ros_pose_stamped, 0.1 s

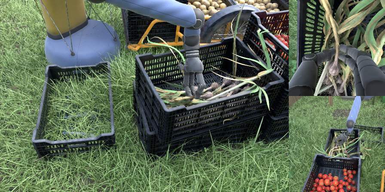R 1034 -213 387, 47 -42 -78, -75 29 -60, 6, tips 0 -14 176, 15 14 178, -15 14 178. Camera 1357 -1058 1251, -42 57 -71, 79 61 2
pose: {position: {x: 1.0335, y: -0.2134, z: 0.3866}, orientation: {x: -0.505, y: 0.797, z: -0.320, w: 0.090}}
gripper: {position: 0.0061}
thumb: {thumb_x: 0.0000, thumb_y: -0.0142, thumb_z: 0.1762}
index: {index_x: 0.0152, index_y: 0.0143, index_z: 0.1781}
middle: {middle_x: -0.0152, middle_y: 0.0144, middle_z: 0.1783}

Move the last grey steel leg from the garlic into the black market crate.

pose: {position: {x: 1.0336, y: -0.2134, z: 0.3871}, orientation: {x: -0.505, y: 0.797, z: -0.320, w: 0.090}}
gripper: {position: 0.0080}
thumb: {thumb_x: 0.0000, thumb_y: -0.0162, thumb_z: 0.1762}
index: {index_x: 0.0152, index_y: 0.0153, index_z: 0.1781}
middle: {middle_x: -0.0152, middle_y: 0.0154, middle_z: 0.1783}
